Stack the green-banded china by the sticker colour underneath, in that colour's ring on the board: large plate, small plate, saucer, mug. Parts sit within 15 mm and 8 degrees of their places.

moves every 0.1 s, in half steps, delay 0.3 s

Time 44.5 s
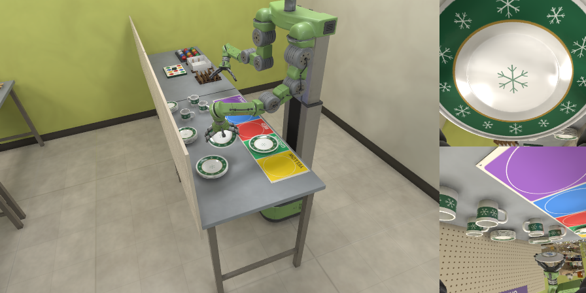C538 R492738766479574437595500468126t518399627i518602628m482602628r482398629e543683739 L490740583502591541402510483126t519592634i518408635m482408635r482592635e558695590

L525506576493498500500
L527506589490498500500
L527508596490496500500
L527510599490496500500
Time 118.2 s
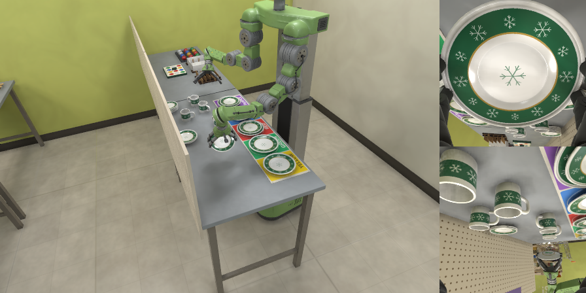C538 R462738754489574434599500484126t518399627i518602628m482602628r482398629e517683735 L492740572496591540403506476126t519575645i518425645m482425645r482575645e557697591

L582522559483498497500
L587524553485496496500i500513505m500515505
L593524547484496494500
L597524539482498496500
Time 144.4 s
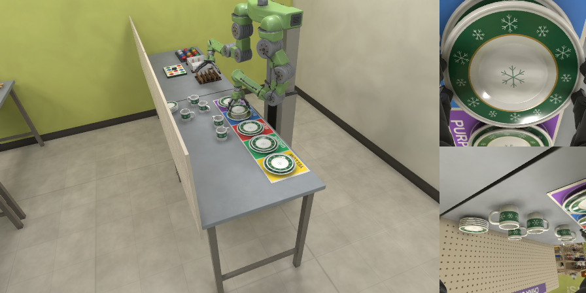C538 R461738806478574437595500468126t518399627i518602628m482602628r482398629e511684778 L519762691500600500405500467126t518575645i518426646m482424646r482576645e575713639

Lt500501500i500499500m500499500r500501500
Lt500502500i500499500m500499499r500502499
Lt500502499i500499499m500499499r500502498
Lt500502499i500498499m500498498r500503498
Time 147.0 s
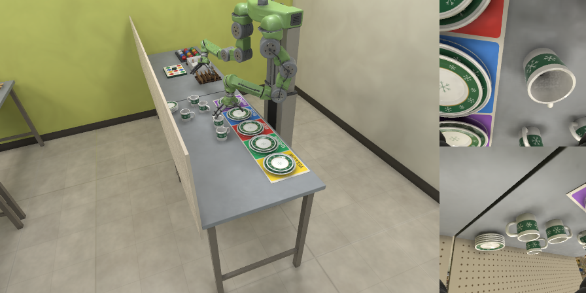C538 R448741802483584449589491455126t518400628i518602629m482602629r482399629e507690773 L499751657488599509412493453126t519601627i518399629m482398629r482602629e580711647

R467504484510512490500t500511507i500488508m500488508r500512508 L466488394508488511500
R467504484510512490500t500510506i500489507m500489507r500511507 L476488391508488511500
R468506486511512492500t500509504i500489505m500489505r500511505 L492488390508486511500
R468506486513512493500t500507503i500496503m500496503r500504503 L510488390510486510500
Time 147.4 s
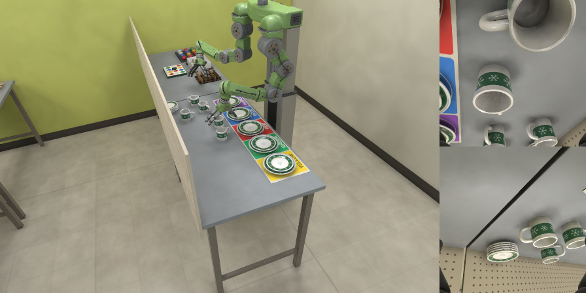C538 R441743799485589458584488447126t518414639i518586639m482586639r482414639e503693771 L487749636480597514417491446126t519601627i518398629m482398628r482602629e570712650

R468504486513514493500i500497502m500497502r500503502 L529490393510488510500
R467504484511514492500t500495498i500492502m500493502r500507502 L544490397510488510500
R468504486511512492500t500505501i500476505m500476505r500524505 L557490405509488509500
R468504486513512493500t500501501i500499500m500499500r500501500 L565488409510490507500
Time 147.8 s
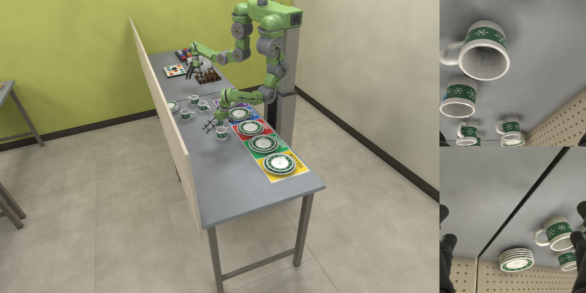C538 R432745796489594467577487437126t518427646i518575646m482575646r482425646e498694768 L485746610470593520424489436126t519601627i518398629m482398628r482602629e560712644

R467506484513514493500t500502501m500506498r500494498 L573490416510490507500
R467506484513514493500i500511497 L578490420510490507500
R468504486513512493500 L582492426510490507500
R468504486513512493500 L588490430511490505500
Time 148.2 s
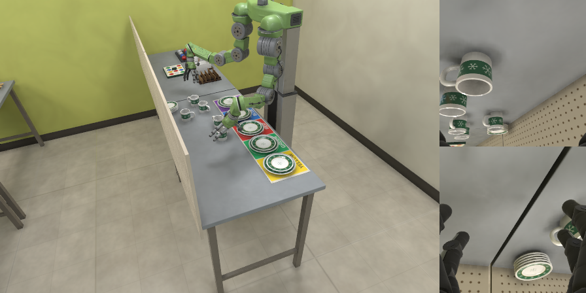C538 R425746794492597475571488430116t518429647i518561650m482561650r482439650e494694767 L495745592462589525429489430126t519601627i518398629m482398628r482602629e559710639

R468506486514514495500 L591490435511490505500
R469506488512514496500 L595490440512490506500
R472504488510512497500 L597490443512490506500
R473504490510510497500 L597490443511492505500
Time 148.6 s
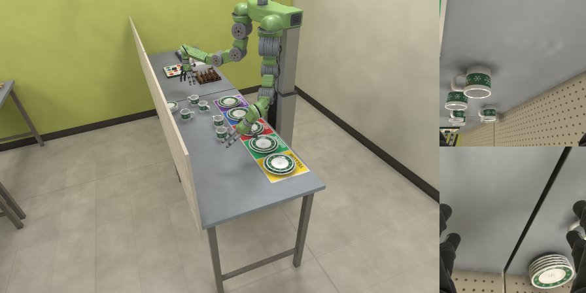C538 R418748791496599485563491423126t518428647i518571647m482571647r482429647e488694764 L513742576455585529435492424126t519601627i518398629m482398628r482602629e560706630

R476504490510508497500 L596490446511492505500
R477504489508508497500 L593490451511492505500
R481502491508508497500 L582492456511492505500
R484500494507508500500 L566494465508494504500
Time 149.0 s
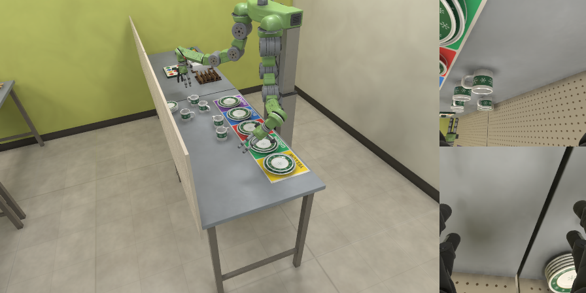C538 R411749789498600494555496417126t518428647i518571647m482571647r482429647e483693762 L533740563449579533441495419126t519601627i518398629m482398628r482602629e565696619

R493502497 L539496482
R499500498 Le505482489
R501500502500500500500
hold
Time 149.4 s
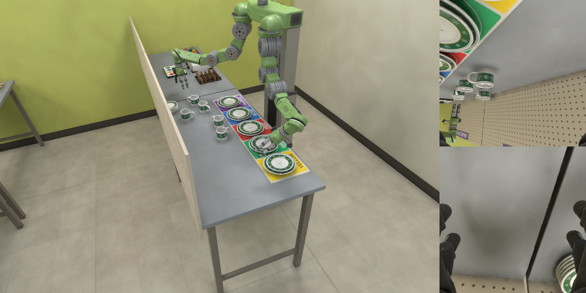C538 R406750787500600500549500413126t518428647i518571647m482571647r482429647e478691761 L551738552443574536446500416126t519601627i518398629m482398628r482602629e573684605

L501500502 B500500501
B499500509
B497500524
B496500542
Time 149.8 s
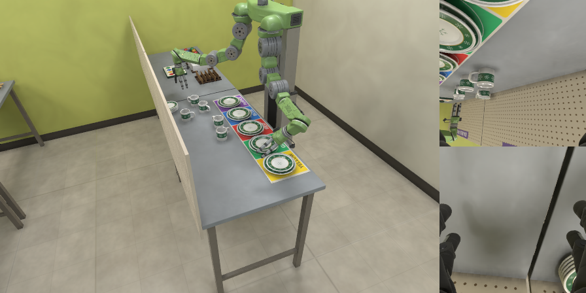C538 R406750787500600500549500413126t518428647i518571647m482571647r482429647e478691761 L551738552443574536446500416126t519601627i518398629m482398628r482602629e573683605

B494500555
B493500563
B493501565
B494501563
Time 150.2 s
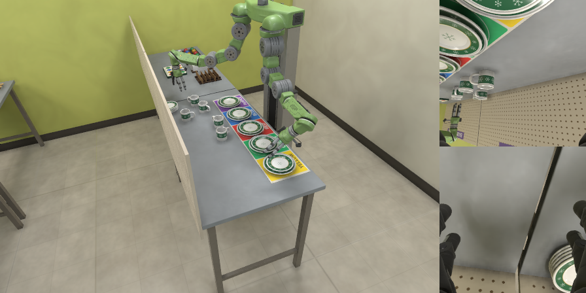C538 R400750773500600500557500418126t518428647i518571647m482571647r482429647e474691751 L566738552441574531454500411126t519601627i518398629m482398628r482602629e585683607

B494500556
B495500544
B497500528
hold
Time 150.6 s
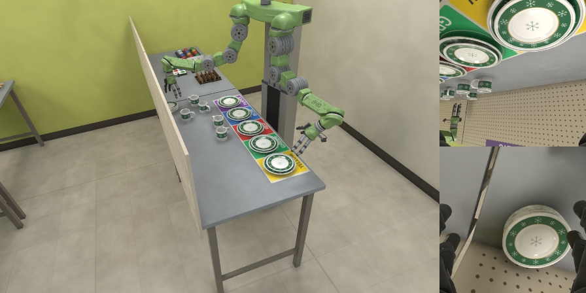C538 R393750744499600500570500428126t518428647i518571647m482571647r482429647e470691737 L594738555436574520470500405126t519601627i518398629m482398628r482602629e601683611

hold
R497504502500502500500e497512500 B500500500
R490514500500514500500
R483528497499526498500
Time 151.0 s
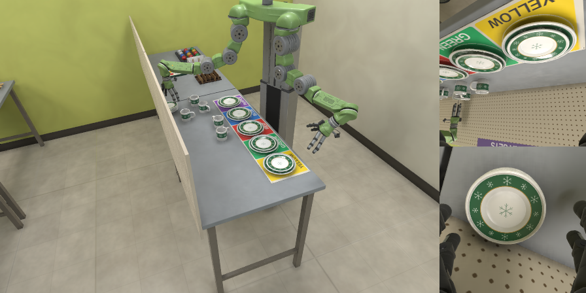C538 R391750728499600500576501435126t518428647i518571647m482571647r482429647e468691728 L609738558434574514479500402126t519601627i518398629m482398628r482602629e611683615

R484540499499524498500
R491552501500516500500
R496546501
R498534501
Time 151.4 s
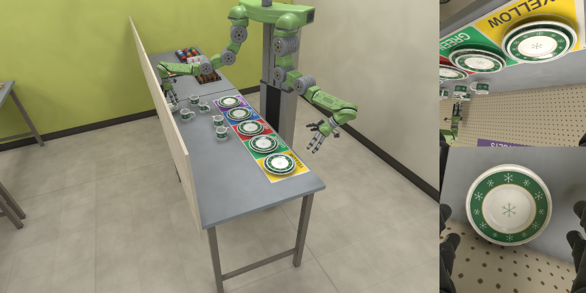C538 R389753728500600500569500428126t518428647i518571647m482571647r482429647e466692728 L609738558435574514479500402126t519601627i518398629m482398628r482602629e611684615

R501518502
hold
R503498500
Rt500503500i500498500m500498500r500502500
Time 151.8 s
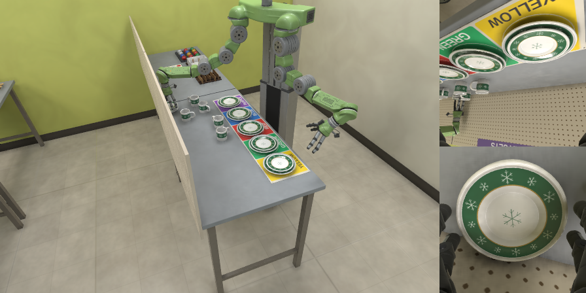C538 R387763728501600500564500423126t518428647i518571647m482571647r482429647e463693728 L609738558435574514479500402126t519601627i518398629m482398628r482602629e611684615

Rt500509500i500492500m500492500r500508500
R501500502t500512500i500489500m500488500r500512500
Rt500510500i500489500m500489500r500511500
Rt500502500i500489499m500489499r500511499
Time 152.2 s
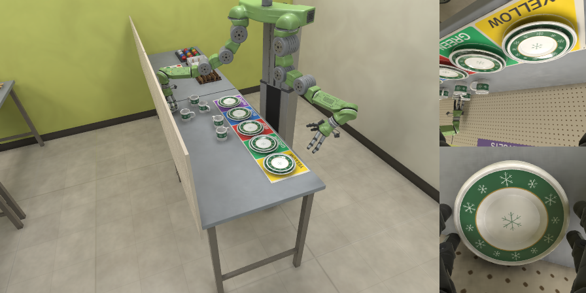C538 R387764728500600500564500423124t518430647i518570647m482570647r482430647e464693728 L609738558435574514479500402126t519601627i518398629m482398628r482602629e611684615

Rt500497501i500497501m500497501r500502501
Rt500502502i500493502m500493502r500508502
Rt500508502i500488503m500488503r500515503
hold
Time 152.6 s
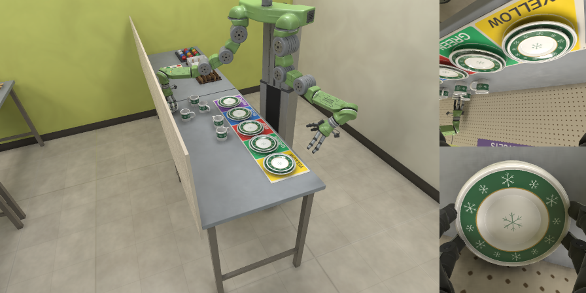C538 R387764728500600500564500423108t518437647i518561646m482560646r482439646e464693728 L609738558435574514479500402126t519601627i518398629m482398628r482602629e611684615

hold
R501490502
R501478502i500488502
R503462500
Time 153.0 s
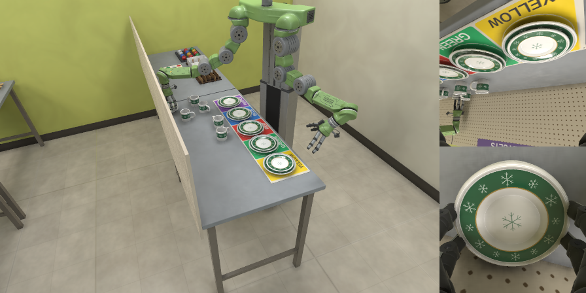C538 R387764728500600500564500423107t519438648i518560647m482560647r482440647e464693728 L609738558435574514479500402126t519601627i518398629m482398628r482602629e611684615

R507448500499498498500
R520438493494492495500
R538440485490486490500
R552452477487478485500
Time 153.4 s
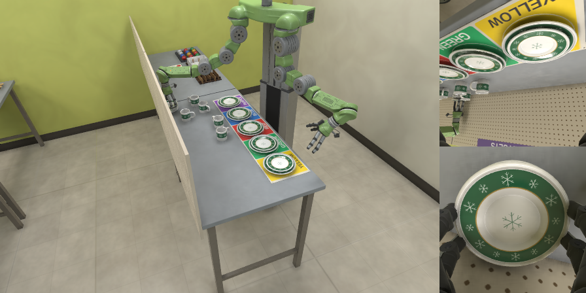C538 R387760728500600500564500423107t519438648i518560647m482560647r482440647e464693728 L609738558435574514479500402126t519601627i518398629m482398628r482602629e611684615

R563466472484472482500
R569476470482472481500
R571478469482472481500
R569478470479472481500
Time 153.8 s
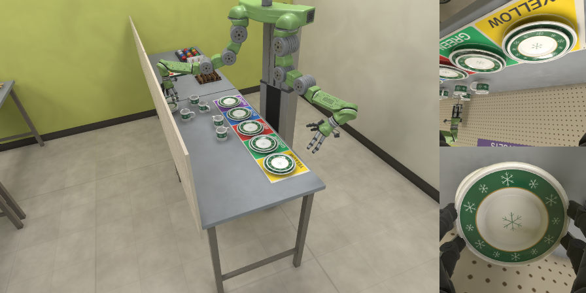C538 R396747724508599493573489433107t519438648i518560647m482560647r482440647e469691728 L609738558435574514479500402126t519601627i518398629m482398628r482602629e611684615

R568478468477472482500
R565480473478474484500
R557482476481476487500
R536488484489486491500
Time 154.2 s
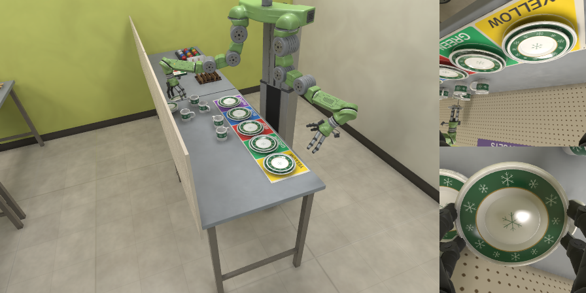C538 R411742716523596482583471452107t519438648i518560647m482560647r482440647e474688728 L609738558435574514479500402126t519601627i518398629m482398628r482602629e611684615

R514496495
hold
R500500503499500498500
B500501501
